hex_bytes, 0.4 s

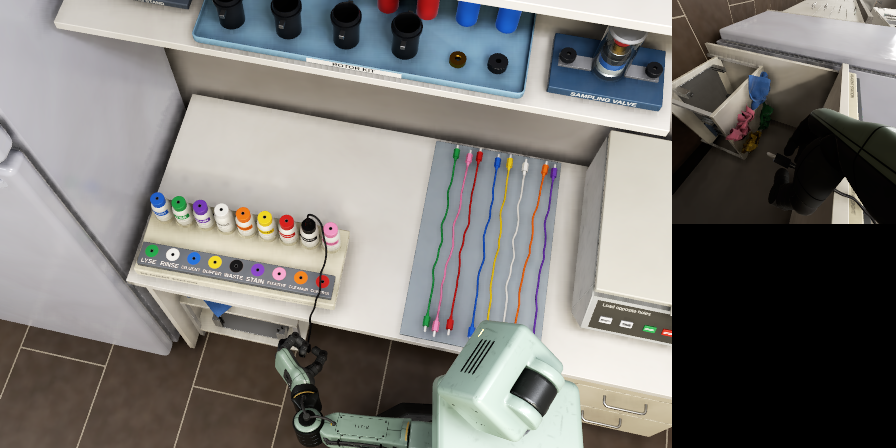R -98 1895 519, 45 44 78, -88 4 48, 12, tips 22 34 129, 23 79 131, 8 53 90, -14 48 80. Base. Camera 2530, -2 91 41, 100 2 0

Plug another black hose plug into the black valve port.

800800800800800800F1680182080180E7A8802800800800800800800800800800
